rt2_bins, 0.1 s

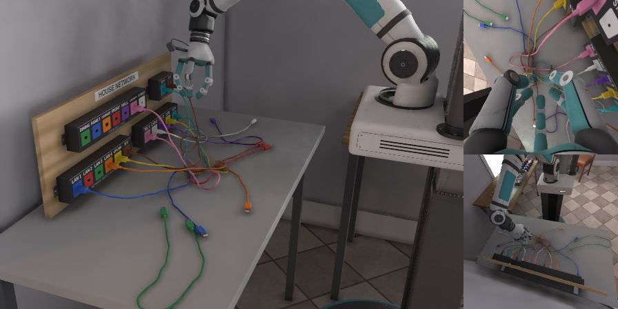R 664 -49 220, -2 41 -91, 5 -91 -42, 30, tips 0 -23 147, 22 -7 147, 14 19 147, -14 18 147, -22 -7 147. Base. Camera 76 1346 707, 28 -86 -41, -95 -32 3

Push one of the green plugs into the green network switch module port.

0 125 143 128 120 126 165 206 128 128 128 128 128 128 128 128 128 128 128 128 128 128 128 128 128 128
